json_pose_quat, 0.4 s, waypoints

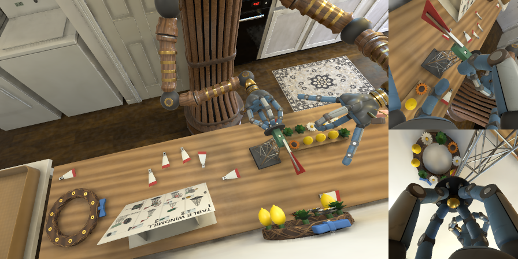R 669 84 1037, 100 6 0, -6 98 18, 32, tips 0 -26 179, 27 0 179, 0 26 179, -26 0 179. L 760 202 1112, 4 -76 -64, 5 -64 77, 30, tips 0 24 163, 146 0 158, 0 -25 163, -146 0 157. Base. Camera 989 -268 1754, -47 2 -88, 20 98 -9
{"right": {"position": [0.669, 0.084, 1.037], "rotation": [0.702, 0.042, 0.706, 0.084], "gripper": 0.032, "thumb": [0.000, -0.026, 0.179], "index": [0.027, 0.000, 0.179], "middle": [0.000, 0.026, 0.179], "ring": [-0.026, 0.000, 0.179]}, "left": {"position": [0.760, 0.202, 1.112], "rotation": [0.422, 0.906, 0.029, 0.009], "gripper": 0.030, "thumb": [0.000, 0.024, 0.163], "index": [0.146, 0.000, 0.158], "middle": [0.000, -0.025, 0.163], "ring": [-0.146, 0.000, 0.157]}, "base": [0.000, 0.000, 0.000]}

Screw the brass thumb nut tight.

{"right": {"position": [0.670, 0.084, 1.037], "rotation": [0.668, -0.257, 0.663, -0.218], "thumb": [0.000, -0.025, 0.179], "index": [0.027, 0.001, 0.179]}, "left": {"thumb": [0.000, 0.024, 0.162], "index": [0.145, 0.000, 0.158], "middle": [0.000, -0.025, 0.162], "ring": [-0.146, 0.000, 0.158]}}
